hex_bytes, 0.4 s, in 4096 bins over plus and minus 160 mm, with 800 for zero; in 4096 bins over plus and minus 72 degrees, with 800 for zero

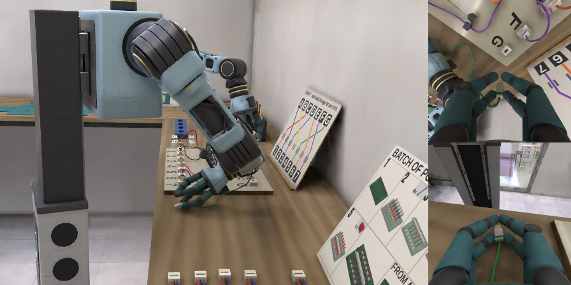R -72 477 1304, -84 51 -20, -24 -2 97, 0, tips 18 -7 131, 19 6 131, -19 13 131, -19 -15 132. L 121 346 1472, 27 93 -27, 71 0 70, 4, tips 18 10 131, 19 -10 131, -19 -13 132, -19 13 132. Base. Camera 509, 1 24 97, 100 -3 0

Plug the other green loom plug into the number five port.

9A479360179A6706C9F718007C580680084F81380082280680080680E8298807EA7CD82971FF8F800800800800800800800800800800800800800800800
